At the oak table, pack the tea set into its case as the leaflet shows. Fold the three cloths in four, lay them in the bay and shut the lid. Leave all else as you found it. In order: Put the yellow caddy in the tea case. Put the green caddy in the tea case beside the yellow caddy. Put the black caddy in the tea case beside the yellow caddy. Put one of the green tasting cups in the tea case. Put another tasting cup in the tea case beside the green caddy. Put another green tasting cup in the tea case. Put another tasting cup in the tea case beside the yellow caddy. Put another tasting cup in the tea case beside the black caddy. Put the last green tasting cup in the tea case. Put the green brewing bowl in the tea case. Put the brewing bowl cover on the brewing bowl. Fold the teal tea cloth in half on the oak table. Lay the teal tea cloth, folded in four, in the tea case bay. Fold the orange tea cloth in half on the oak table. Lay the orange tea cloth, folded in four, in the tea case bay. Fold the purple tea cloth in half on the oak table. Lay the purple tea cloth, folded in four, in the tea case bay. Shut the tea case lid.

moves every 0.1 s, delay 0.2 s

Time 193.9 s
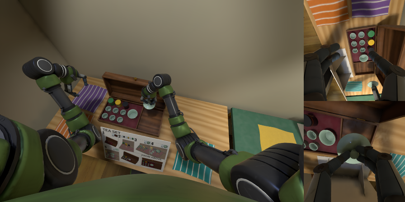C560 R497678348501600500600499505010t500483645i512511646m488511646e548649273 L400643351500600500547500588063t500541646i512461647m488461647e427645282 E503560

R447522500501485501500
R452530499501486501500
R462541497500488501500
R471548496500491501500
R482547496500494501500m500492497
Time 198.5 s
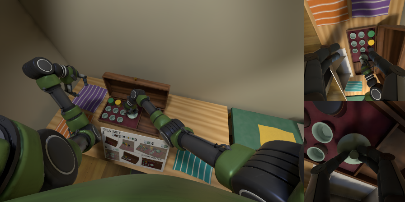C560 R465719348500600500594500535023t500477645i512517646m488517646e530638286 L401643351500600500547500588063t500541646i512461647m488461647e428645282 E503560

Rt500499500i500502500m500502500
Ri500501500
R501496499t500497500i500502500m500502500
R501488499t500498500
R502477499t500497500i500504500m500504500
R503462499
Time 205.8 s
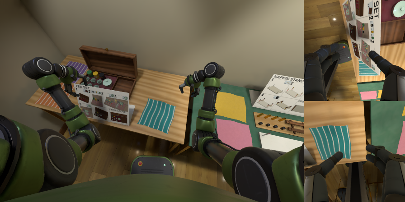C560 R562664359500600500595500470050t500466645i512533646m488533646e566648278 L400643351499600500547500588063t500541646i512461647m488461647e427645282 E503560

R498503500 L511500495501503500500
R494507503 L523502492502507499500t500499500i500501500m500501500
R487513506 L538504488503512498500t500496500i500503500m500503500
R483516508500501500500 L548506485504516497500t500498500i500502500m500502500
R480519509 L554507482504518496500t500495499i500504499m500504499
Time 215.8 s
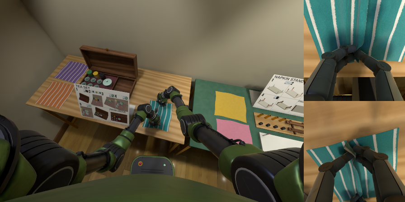C560 R525735376500600500594500467000t500492645i512506647m488506647e553638295 L508735330500600500594500466000t500508645i512496646m488496646e457653261 E503560

R500478500 L500480499
R500476501 L499476500
R500473503 L499473501
R500471503 L499471503
R499469504 L499470504
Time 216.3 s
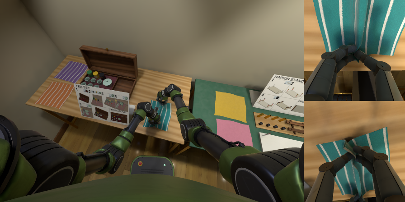C560 R525728376500600500594500467000t500492645i512506647m488506647e553641290 L508728330500600500594500466000t500508644i512496646m488496646e456654259 E503560

R498468505 L499469505
R498468506 L498469505
R498470506 L498471505
R499473506 L498473505
R499477506 L499477505
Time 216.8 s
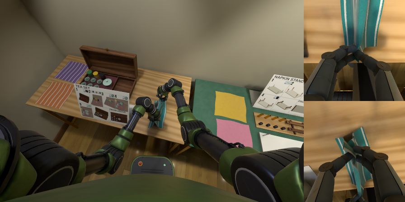C560 R525715378500600500594500467000t500492645i512506647m488506647e553642288 L508715332500600500594500466000t500508644i512496646m488496646e456654259 E503560

R499480505 L499480505
R499485504 L499486503
R499490502 L499491502
hold
L500498499
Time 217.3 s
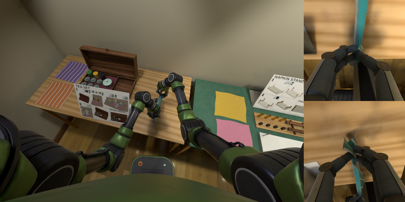C560 R524705381500600500594500467000t500492645i512506647m488506647e553641289 L507705335500600500594500467000t500508644i512496646m488496646e456653261 E503560

R500499499
hold
L500499499
hold
R502501498501500501500 L502501498500500501500
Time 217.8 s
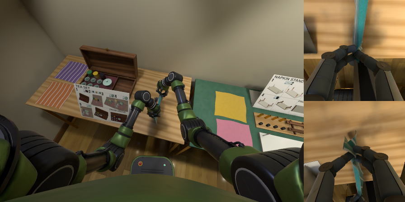C560 R524704381500600500594500467000t500492645i512506647m488506647e553641290 L507704335500600500594500467000t500508644i512496646m488496646e456653262 E503560

R505503497501500502500 L505503497501500502500
R509507496501500503500 L509507495502500504500
R513510495502500505500 L513510494502500505500
R518513493503500507500 L517514492502500507500
R521516492503500508500 L520516491503500507500
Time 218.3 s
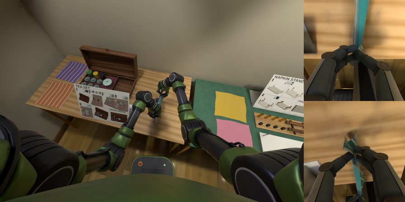C560 R525705380498600501594502467000t500492645i512506647m488506647e554642288 L509705335498600501594502467000t500508644i512496646m488496646e457653262 E503560

R523518491503500508500 L522517491503500508500
R523518491503500508500 L523518490503500508500
R523518491503500509500 L523518490503500509500
R522518491503500509500 L523518490504501509500
R522518491504500509500 L522518491504500509500
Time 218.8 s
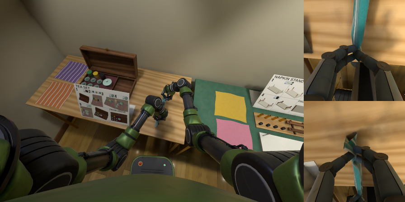C560 R534712378487599505594514468000t500492645i512506647m488505647e559645284 L517712332486599504593514467000t500508644i512496646m488496646e460653263 E503560

R522518491504500508500 L522519490503500508500
R523518491503500508500 L522519490503500508500
R522518491503500509500 L522519490503500508500
R522518491503501509500 L522518491504500508500
R522518491503501509500 L522518490503500508500
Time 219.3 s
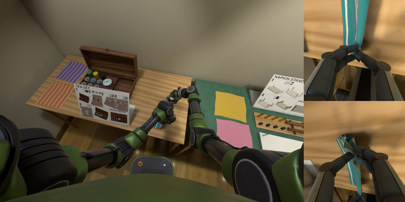C560 R543720374473596510591528469000t500492645i512506647m488505647e565646281 L526721328473596509590529468000t500508644i512496646m488496646e467651266 E503560

R522518491503500507500 L522518490503500507500
R522518491503500506500 L522518490502500506500
R520516493 L519516491502500504500
R517514493 L517514492
R513510495 L512511494
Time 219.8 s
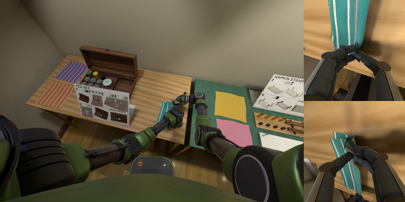C560 R553729371461591514586541470000t500492645i512506647m488505647e571644283 L536729325461591513586541470000t500508644i512496646m488496646e478647270 E503560

R509507495 L510509495
R505504497
hold
hold
hold
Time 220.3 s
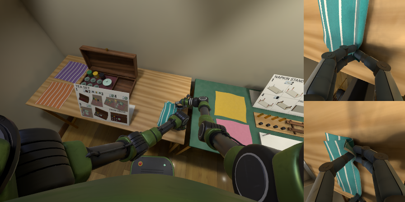C560 R559734368460590515585543470000t500492645i512506647m488505647e574642287 L542734323460590514585543470000t500508644i512496646m488496646e484644272 E503560

Rt500525485i500479489
Rt500519489i500485492m500485492 Lt500482490i500514493m500513493
R499498499t500505496i500497497m500497497 Lt500495497i500501498m500501498
Rt500494500i500507500m500507500 Lt500505500i500491500m500491500
Rt500492500i500509500m500509500 Lt500507501i500489500m500489500
Rt500491502i500510501m500510501 L500499499t500509502i500489501m500489501
Rt500495501i500505500m500505500 L500498499t500505501i500494501m500494501
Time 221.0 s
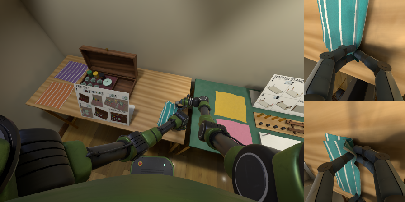C560 R559734369460591515585542470000t500491644i512508646m488508646e574642287 L542734323460591514585542470000t500509644i512493646m488493645e484644272 E503560

Rt500499500 Li500499501m500499501
Rt500497500i500503500m500503500 Lt500504500i500497500m500497500
R501498498 L500499499t500503500m500497500
R503497497t500496500i500504500m500504500 L502498498t500503500i500497500
R505497496t500495500i500505500m500505500 L505497497t500504500i500495500m500495500
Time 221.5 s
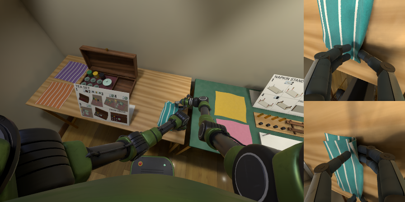C560 R559734369460591515585542470015t500483645i512516646m488516646e574642287 L542734323460591514585542470016t500517645i512484647m488484647e484644272 E503560

R507497496t500497500i500503500m500503500 L508497496
R509497496t500496500i500505500m500505500 L510497495t500505500i500495500m500495500
R511496495t500497500m500503500 L511496495t500503500
R512494494 L512494495
R512492494 L512492495
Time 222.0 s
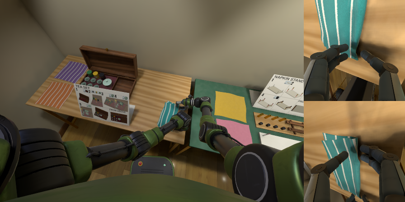C560 R562733367460591515585542470027t500478645i512521646m488521646e575642286 L546733321460590514585543470028t500523645i512479647m488478646e486643272 E503560

R510488495 L510488495
R507483496t500499500i500501500m500502500 L507483496t500501500i500499500m500499500
R506479497498501498500 L501478496499499498500
R505476497497503495500t500496500i500503500m500504500 L495473495499498496500t500503500i500497500m500497500
R507469496494506492500i500503500 L488463494499496492500t500503500i500497500
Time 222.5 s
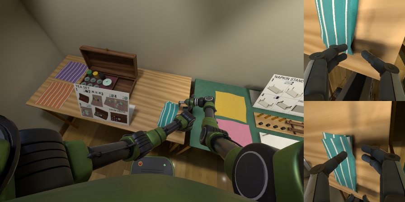C560 R567728366460591515585542470031t500476645i512524646m488523647e576644282 L550728320460591514585542470031t500524645i512477647m488477647e489642272 E503560

R510462495493509490500i500503500m500503500 L484453492499494489500t500503500i500497500m500497500
R514463491492513490500t500497500i500503500m500503500 L479446493499492488500t500503500i500497500m500497500
R518471487493515491500t500497500i500504500m500503500 L475446495500490488500t500503500i500497500m500497500
R520481482494516492500i500503500 L470450499502487488500i500497500
R523489480494517494500t500497500i500503500m500503500 L465456503503485489500t500502500i500497500m500497500
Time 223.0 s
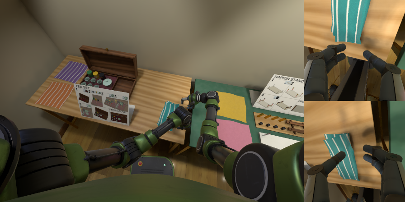C560 R573715364474596510585528456039t500471646i512527646m488528647e572649272 L545710317472596510593529477038t500528645i512473647m488473647e476649265 E503560

R523493478495518495500t500498500m500502500 L462461507504484489500m500498500
R523494477495518495500t500498500i500502500m500502500 L460463508505483489500t500502500i500498500m500498500
R523494477495518495500 L459464508505483489500
R523494478495518495500t500498500i500502500m500502500 L459464508505483490500t500502500i500498500m500498500
R523495477495518495500 L460464508505483490500
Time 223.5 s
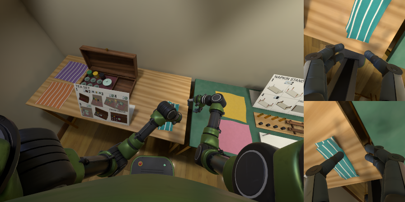C560 R583710355485599507572516433046t500468646i512531646m488531647e569652261 L530691320488599511599512500044t500531646i512470647m488470647e460654256 E503560

R523496476495518495500 L461464508505483490500t500502500i500498500m500498500
R522497473496518496500i500501500m500501500 L460465509505483490500
R522498470497519497500 L459465510504483491500
R521499467498519497500 L456469513502484493500
R520501464498519497500 L453472517500484495500
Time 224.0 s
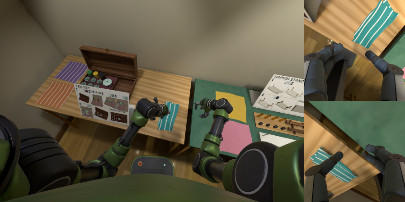C560 R594709344492600503551507414049t500466645i512532646m488532647e566654253 L513676324501599517596495526049t500533645i512468647m488468647e449655246 E503560

R520502463498519498500 L450477522497486498500
R520502463499519498500 L449480525496486500500
R520502463499519498500 L449482526494487501500
R519502463499519498500 L449483526494487501500
R519501462498519499500 L449482525494487501500
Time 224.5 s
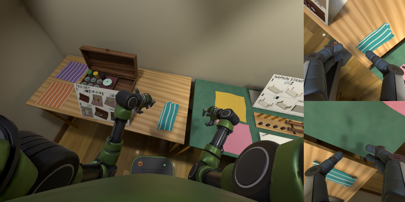C560 R604709329496600503524503403049t500466645i512533646m488533647e560655242 L492665333503599515587490547049t500533645i512467647m488468647e449655246 E503560

R520501463498519499500 L449482525494487501500
R520501463498519498500 L449482525494487501500
R520502463499519498500 L450483525494488501500
R517501467499517498500 L455484522495489501500
R514501472499514499500 L462487518496491501500
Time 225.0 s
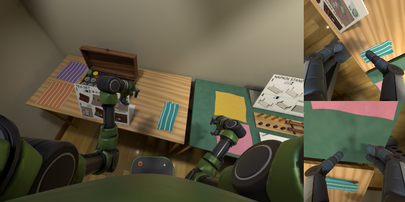C560 R613710313498600501495501400049t500466645i512533646m488533647e553654234 L470657344501600505576496564049t500533645i512467647m488468647e451654259 E503560

R510501480499510499500 L472490513497493500500
R508501486499507499500 L481493509499495500500
R505500492 L490495504
L496498501500499501500
hold
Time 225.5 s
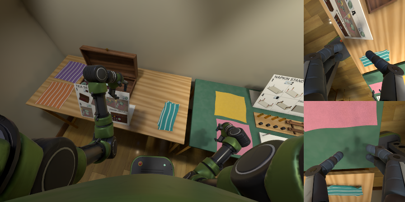C560 R619711303500600501477500403049t500466645i512533646m488533647e548653232 L456652351501600500568499573049t500533645i512467647m488468647e448652271 E503560

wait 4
L499499499
hold
L499500499
hold
hold
hold
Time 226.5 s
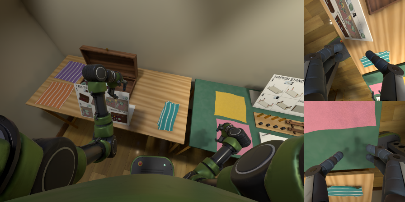C560 R619711303500600500477500403049t500466645i512533646m488533647e547653232 L455652351500600500568500573049t500533645i512467647m488468647e448651272 E503560

hold
R500495498e500496500 L500495499e500495501
R500488498e500488500 L500487499e500488501
R500478499e500480500 L500477499e500479502
R499471499e500475500 L499471499e500474503
R499469499e500474500 L499469498e500473503
R500471499e500474500 L499470498e500474503
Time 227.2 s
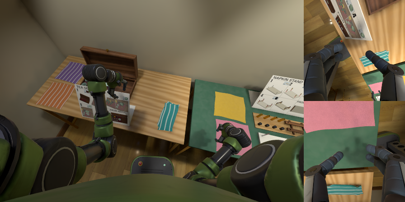C560 R619711302500600500477500403049t500466645i512533646m488533647e547652232 L455652351500600500568500573049t500533645i512467647m488468647e448650272 E503560

R500475499e501475500 L500474498e500475501
R500481499e501475500 L500481499e500476496
hold
hold
hold
